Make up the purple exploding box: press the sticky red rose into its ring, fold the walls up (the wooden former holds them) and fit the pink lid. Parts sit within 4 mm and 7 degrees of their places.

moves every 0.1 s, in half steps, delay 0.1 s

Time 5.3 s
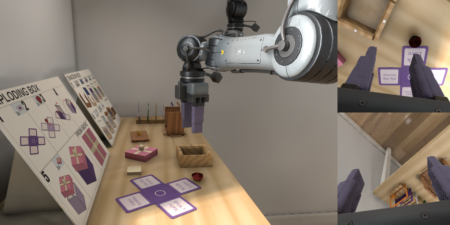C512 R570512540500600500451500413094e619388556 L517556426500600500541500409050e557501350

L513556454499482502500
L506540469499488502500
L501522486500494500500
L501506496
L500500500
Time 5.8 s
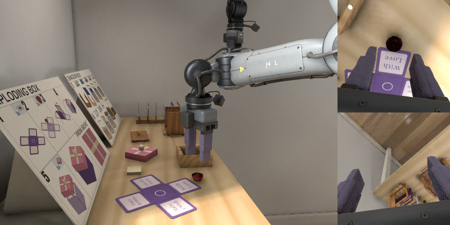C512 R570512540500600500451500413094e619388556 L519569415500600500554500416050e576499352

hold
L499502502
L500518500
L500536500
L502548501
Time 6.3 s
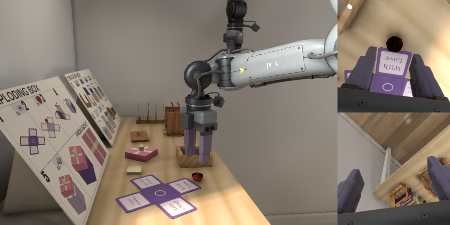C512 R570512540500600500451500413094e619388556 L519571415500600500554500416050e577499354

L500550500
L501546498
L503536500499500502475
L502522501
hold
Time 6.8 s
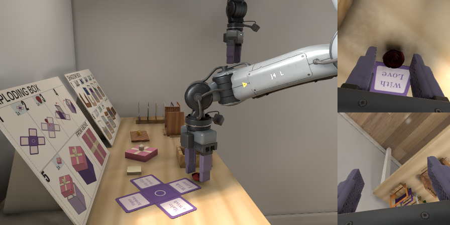C512 R570512540500600500451500413094e619388556 L520584415500600499554499416050e584499364

L498502499
hold
hold
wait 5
L501500498
hold
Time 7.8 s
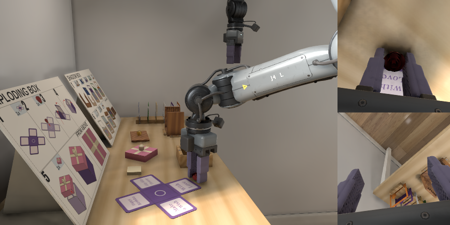C512 R570512540500600500451500413094e619388556 L520585415500600499554500416029e584499365

hold
hold
L486482492
L470466479
L450460463
L434462454
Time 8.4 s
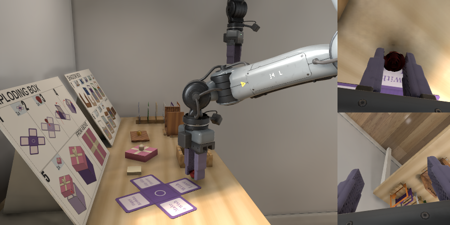C512 R570512540500600500451500413094e619388556 L516581413500600499554500416029e583499362

L424472448
L424484448
L441494459500498500500
L459498471
L481500485500500500500
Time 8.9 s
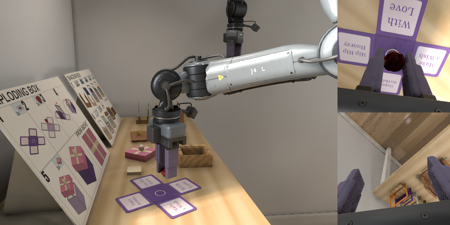C512 R570512540500600500451500413094e619388556 L498574399500600500554500416029e577501365

L494500495
hold
hold
L500518500
L500536500
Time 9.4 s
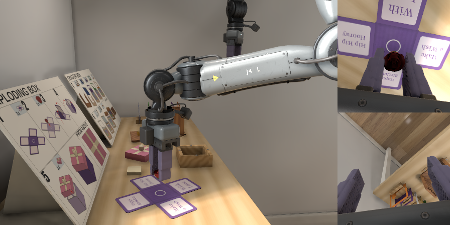C512 R570512540500600500451500413094e619388556 L495574397500600500554500416029e576501366

L502542501
L500540500
L500530500
L500520500
hold
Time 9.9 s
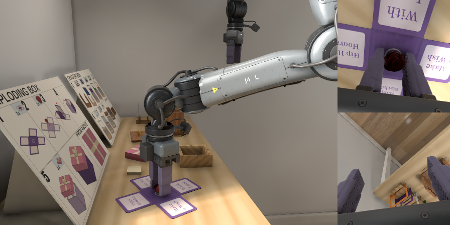C512 R570512540500600500451500413094e619388556 L495584397500600500554500416029e575501372

hold
hold
L500490500
L500472500
L500474500
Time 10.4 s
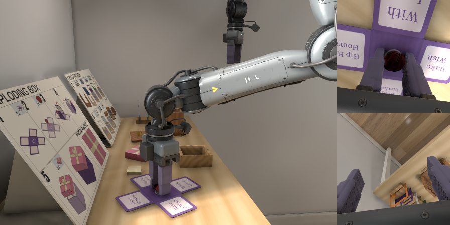C512 R570512540500600500451500413094e619388556 L495583398500600500554500416029e576501371

hold
hold
hold
hold
L503484515500504500500
L509468537500508500500
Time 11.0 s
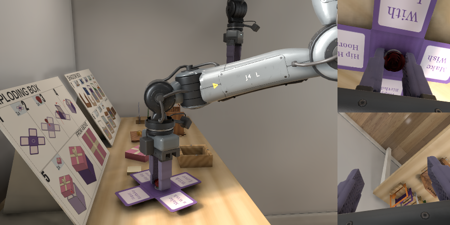C512 R570512540500600500451500413094e619388556 L495580397500600500554500416029e576501370

L516462561500514500500
L523464581501520498500
L527474592501524498500
L528486598500528500500
L528494601500528500500
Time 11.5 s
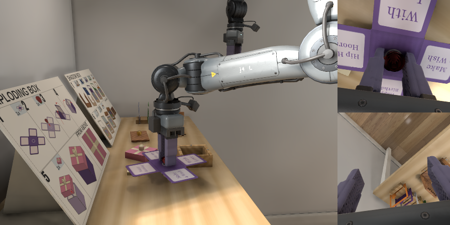C512 R570512540500600500451500413094e619388556 L500572416500600500541500409029e569502363

L528498601501526498500
L528498598503526500500
L527498592503524500500
L522500573500520500500
L513500551500514500500
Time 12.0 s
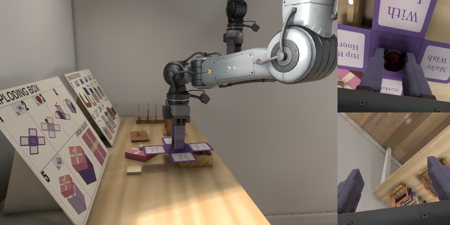C512 R570512540500600500451500413094e619388556 L508571443500600500516500401029e559503372

L506500525
hold
L500500500
hold
L503500500
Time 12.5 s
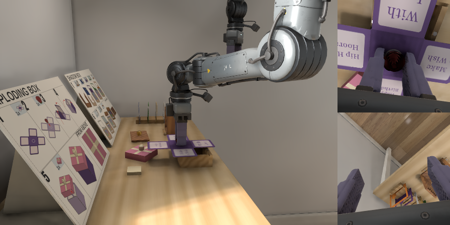C512 R570512540500600500451500413094e619388556 L510571450500600500510500400029e557503376

L515500497
L531500493
L542502492
L545506492497500500500
L531512496
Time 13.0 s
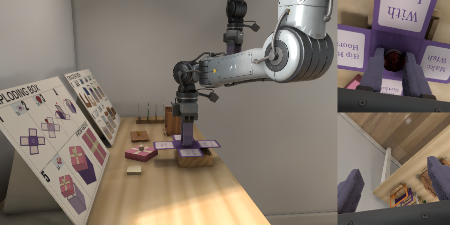C512 R570512540500600500451500413094e619388556 L516571449500600500510500401029e559503373

L514516498
L506514499
L501508498500500500510
L498502499500500500508
hold
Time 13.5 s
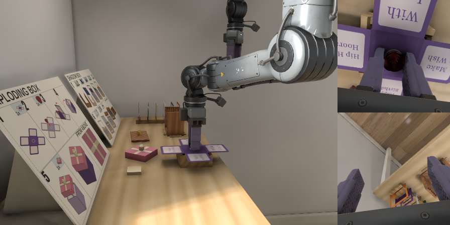C512 R570512540500600500451500413094e619388556 L520574448500600499510499401029e560503372

hold
hold
hold
L500502500
L500510500503500500500
L500518500
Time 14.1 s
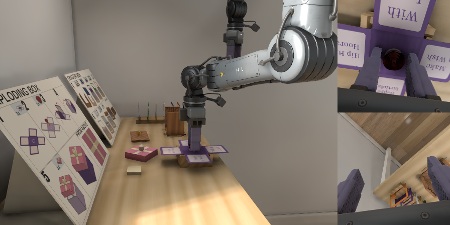C512 R570512540500600500451500413094e619388556 L520574448500600499510499401037e561503372

L502522501
L502524501
L500534500
L501542498
L500546497500500500500
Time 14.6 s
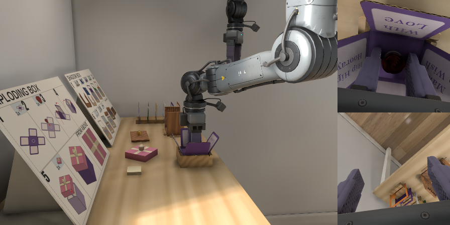C512 R570512540500600500451500413094e619388556 L520579448500600500510500400037e563503374

L501534498
L500518500
hold
hold
hold
L500480500
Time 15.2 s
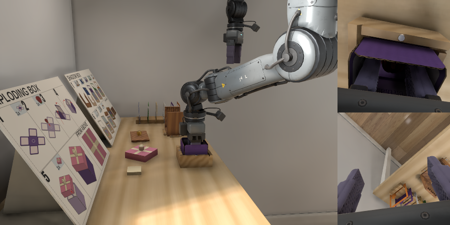C512 R570512540500600500451500413094e619388556 L520586448500600500510500400037e565502377

L498452499
L497422500
L494406501500502500503
L475420506500510500500
L452444513500520500500
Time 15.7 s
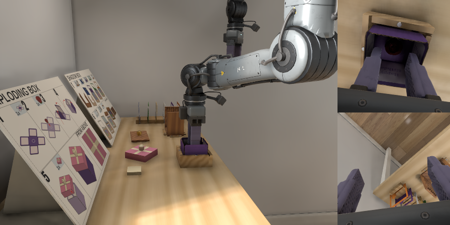C512 R570512540500600500451500413094e619388556 L520570448500600500509500400037e560503371

L430472519498528499500
L416494520498534499500
L410502524500538500500
L410504524500538500500
L412506522500536500500
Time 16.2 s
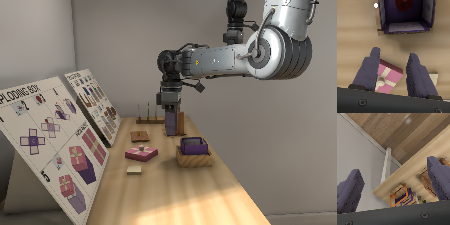C512 R570512540500600500451500413094e619388556 L500563453500600500481500402040e550502380

L416504520502534501500
L434502517502528501500
L456502511500520500500
L477502507
hold
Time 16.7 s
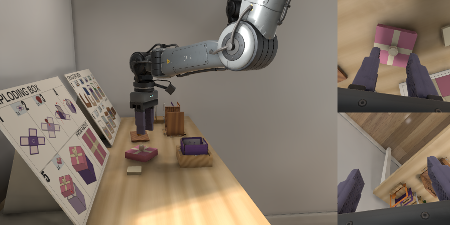C512 R570512540500600500451500413094e619388556 L480564458501600500454500411040e540499391

hold
hold
L497520500
L493540502
L492550504
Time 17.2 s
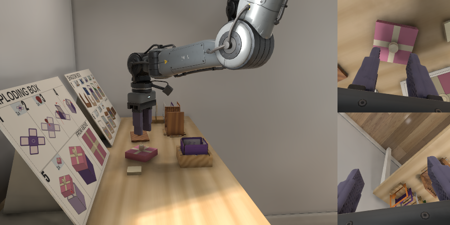C512 R570512540500600500451500413094e619388556 L479566458500600500453500412040e539498392

L493550502
L497546500
L500538500502500501472
L499522502
hold
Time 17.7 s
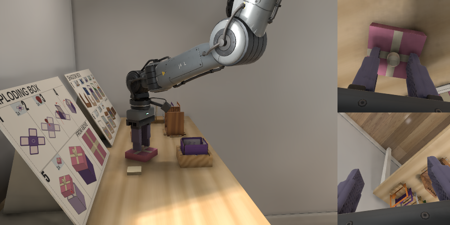C512 R570512540500600500451500413094e619388556 L478579459500600500453500412040e537496397

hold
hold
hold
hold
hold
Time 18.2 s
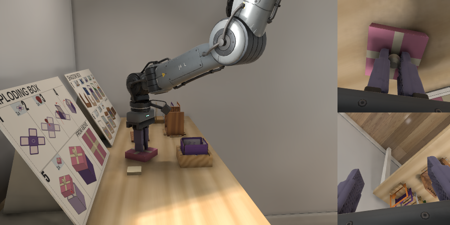C512 R570512540500600500451500413094e619388556 L478580459500600501453500412017e537496397

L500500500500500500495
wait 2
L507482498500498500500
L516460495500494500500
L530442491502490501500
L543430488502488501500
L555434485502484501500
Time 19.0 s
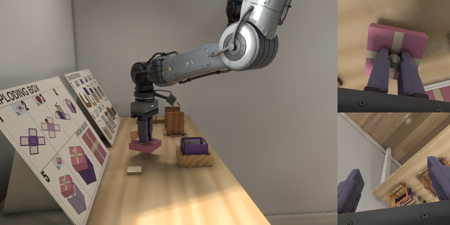C512 R570512540500600500451500413094e619388556 L482570457499600502458501409018e542499392

L562444482503480502500
L568460482505474504500
L572474480506468502500
L577486479506466502500
L581494477505468504500
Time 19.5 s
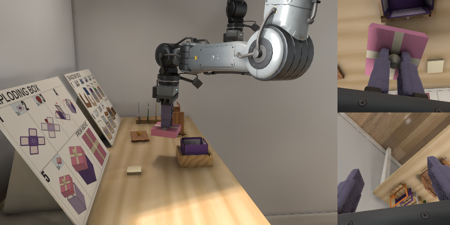C512 R570512540500600500451500413094e619388556 L501558452495600506481505402017e551503376

L581498477506470505500
L576500478508470503500
L559502483504476501500
L540502488502484501500
L519500495
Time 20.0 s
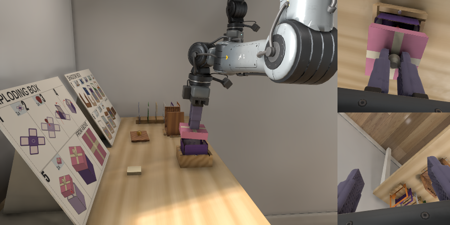C512 R570512540500600500451500413094e619388556 L520557447490599509507509401017e554503360

hold
hold
hold
L500500500
L500506500
L499516502501498498500
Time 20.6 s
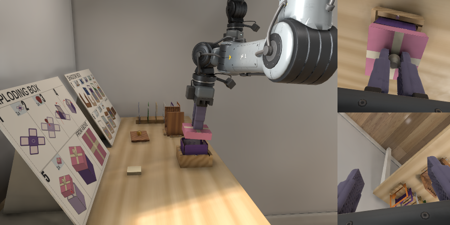C512 R570512540500600500451500413094e619388556 L522558446489599509509510401017e553502359

L500520503
L500516503
L495510503
L495508503
L496508505
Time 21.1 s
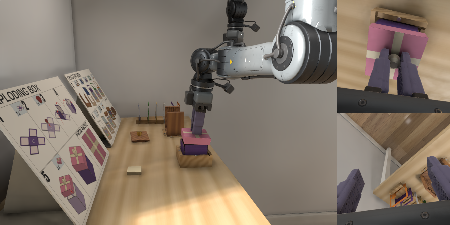C512 R570512540500600500451500413094e619388556 L521562447490599509510510401017e557503361

L495508503
L496508502
L499508502498500499500
L499508502497500498500
L499506502495500493500
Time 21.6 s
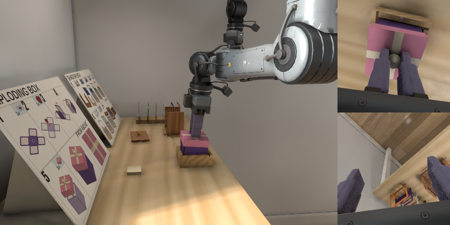C512 R570512540500600500451500413094e619388556 L520564448491599508510509401017e559503363

L499508502493500492500
L499510502492500491500
L498510499493500489500
L500510500495500491500
L500512500495500493500
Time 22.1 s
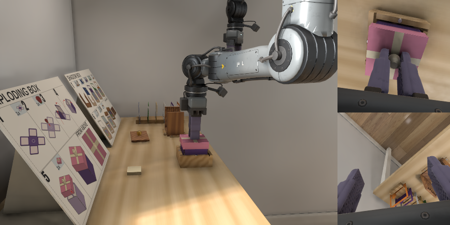C512 R570512540500600500451500413094e619388556 L520567448499600502510502401017e559503368

L499510502
L500506500
hold
hold
L501502498500500500513
hold
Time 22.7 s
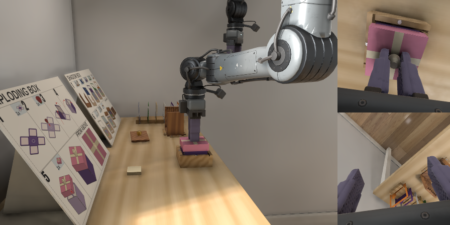C512 R570512540500600500451500413094e619388556 L520568448501600500510500401017e559503370

hold
hold
hold
hold
L500492500
L500468500
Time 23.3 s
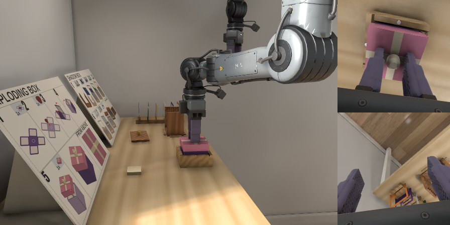C512 R570512540500600500451500413094e619388556 L520568448501600500510500401030e559503370

L504442501500500500530
L519424505
L532422505
L533438503
L524460501
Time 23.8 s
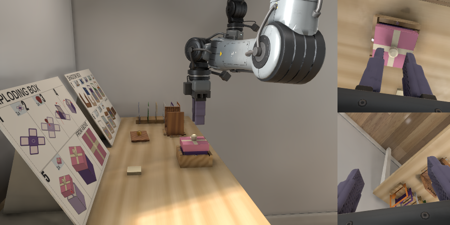C512 R570512540500600500451500413094e619388556 L524552449500600501510500401030e549503365

L513484500
hold
hold
L500500500
hold
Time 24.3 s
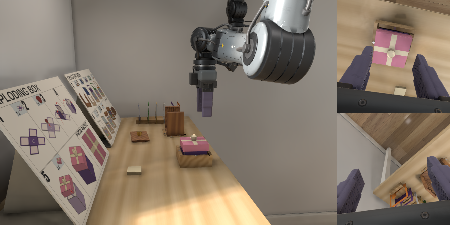C512 R570512540500600500451500413094e619388556 L527547449501600500510500401060e546502364

hold
hold
hold
hold
hold
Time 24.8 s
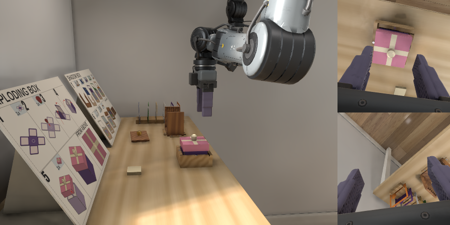C512 R570512540500600500451500413094e619388556 L527547449501600500510500401060e546502364

hold
hold
hold
hold
hold
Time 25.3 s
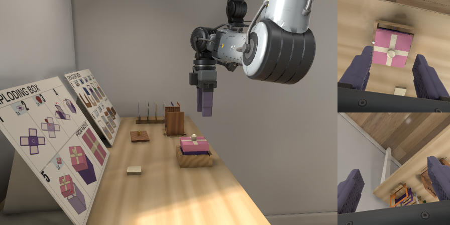C512 R570512540500600500451500413094e619388556 L527547449501600500510500401060e546502364

done
